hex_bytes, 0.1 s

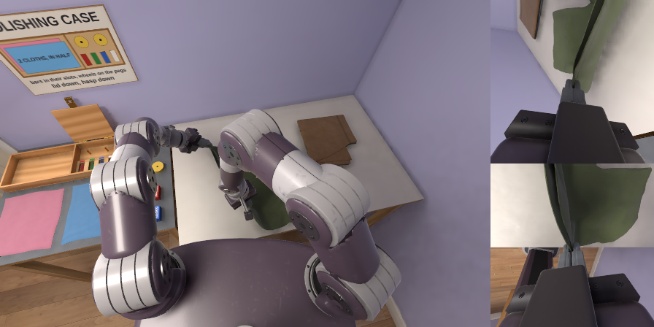R 8 808 333, 22 97 9, 82 -23 52, 6. L -165 810 606, 61 70 38, -59 71 -37, 3. Base. Head 0 58. Camera 1762, 0 85 53, 100 0 0

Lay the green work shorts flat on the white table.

7FA7628647F17F4800EED8038BE7F3800800800FFF800800800800800
